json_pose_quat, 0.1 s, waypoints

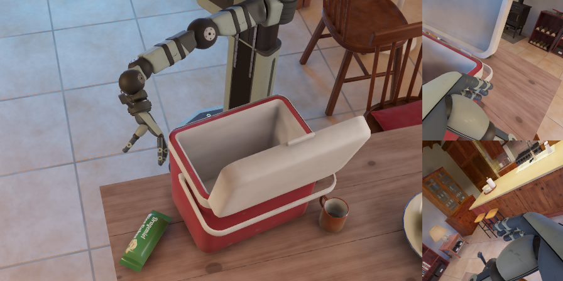R 434 -2 759, 41 91 -10, 89 -42 -16, 81, tips 13 -10 103, 18 89 104, 3 90 105, -11 90 102. L 740 297 388, 76 29 -57, 48 -85 20, 81, tips 13 10 103, 18 -89 104, 3 -89 105, -11 -90 102. Camera 1388 1081 1727, -48 -40 -78, -68 73 4
{"right": {"position": [0.434, -0.002, 0.759], "rotation": [0.409, -0.654, -0.349, -0.532], "gripper": 0.081, "thumb": [0.013, -0.010, 0.103], "index": [0.018, 0.089, 0.104], "middle": [0.003, 0.090, 0.105], "ring": [-0.011, 0.090, 0.102]}, "left": {"position": [0.740, 0.297, 0.388], "rotation": [0.027, -0.846, -0.268, -0.460], "gripper": 0.081, "thumb": [0.013, 0.010, 0.103], "index": [0.018, -0.089, 0.104], "middle": [0.003, -0.089, 0.105], "ring": [-0.011, -0.090, 0.102]}}

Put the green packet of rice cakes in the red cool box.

{"right": {"rotation": [0.408, -0.654, -0.349, -0.532]}, "left": {"position": [0.753, 0.316, 0.363], "rotation": [0.079, -0.855, -0.198, -0.474]}}
